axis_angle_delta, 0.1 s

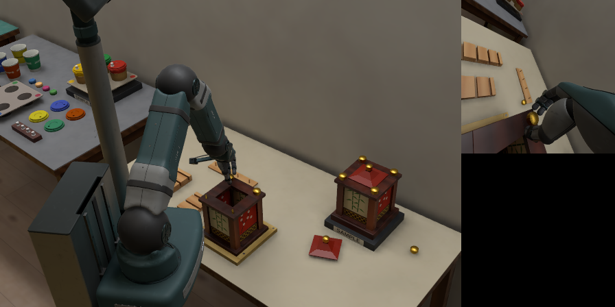R 130 563 187, 13 0 -99, -3 100 0, 33, tips 15 23 124, 24 71 125, 7 71 126. Base. Camera 482 -890 1361, -19 79 -59, 98 18 -7

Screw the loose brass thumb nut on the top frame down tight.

position: -0.1 -0.1 0.0; rotation: 0.09 -0.61 0.79 14.9; gripper: 2.0; thumb: 0.0 0.8 0.0; index: 0.0 -0.8 0.0; middle: 0.0 -0.9 0.0
base: 0.0 0.0 0.0
